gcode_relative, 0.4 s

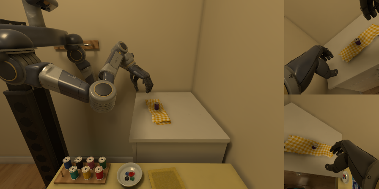R 501 28 256, 0 0 -100, 97 -22 0, 46, tips 14 16 125, 21 77 125, 4 77 126, -13 78 121, -27 80 110. L 471 231 230, 21 0 -98, -98 3 -21, 46, tips 15 -16 124, 21 -77 125, 4 -77 125, -13 -77 121, -27 -79 109. Camera 518 -667 516, -3 92 -39, 100 2 -2

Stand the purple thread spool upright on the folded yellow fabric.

M2
